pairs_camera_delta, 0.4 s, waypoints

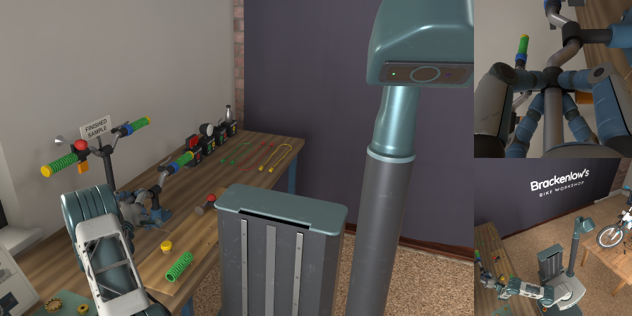R -328 129 1207, -8 -42 90, -70 67 24, 23, tips 0 -22 156, 22 0 156, 0 20 157, -20 0 156. Base. Camera 1570, -2 -91 -42

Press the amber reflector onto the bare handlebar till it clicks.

position x=-3 y=+3 z=-5 rotation rx=+0.0 ry=-0.5 rz=-0.3 grip=-14 thumb thumb_x=+0 thumb_y=+3 thumb_z=-1 index index_x=-5 index_y=+0 index_z=-2 middle middle_x=+0 middle_y=-5 middle_z=-3 ring ring_x=+5 ring_y=+0 ring_z=-2 | base forward=+0 left=+0 turn_left=+0.1
